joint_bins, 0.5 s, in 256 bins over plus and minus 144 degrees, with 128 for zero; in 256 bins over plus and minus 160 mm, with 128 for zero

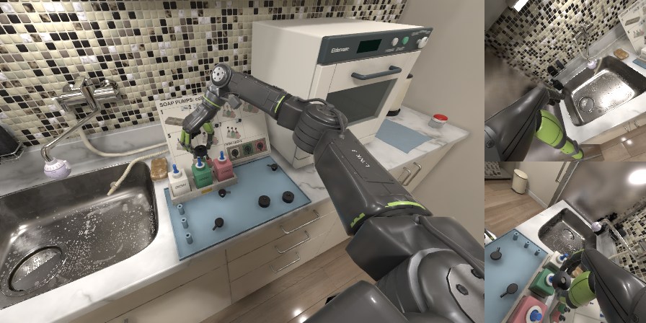R joints 90 28 -79 50 117 -83 -67, 595 -153 1031, 0 0 -100, 1 100 0, 32, tips 15 24 124, 24 71 125, 6 71 125, -10 43 56, -22 42 51. L joints 11 107 31 102 105 -91 20, 364 422 1268, 0 0 -100, -100 0 0, 96, tips 15 12 123, 21 -106 124, 4 -106 125, -13 -107 122, -28 -104 102. Torso joints 428. Base. Head -28 41. Camera 97 -38 1405, 66 -35 -66, -47 -88 0

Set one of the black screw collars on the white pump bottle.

129 116 127 118 129 125 121 47 128 128 128 128 128 128 128 128 128 128 128 128 128 128 128 128 128 128 128 128 128 128 255 128 128 128 128 128 128 128 128 128 128 128 128 128 128 128 128 128 128 128 128 128
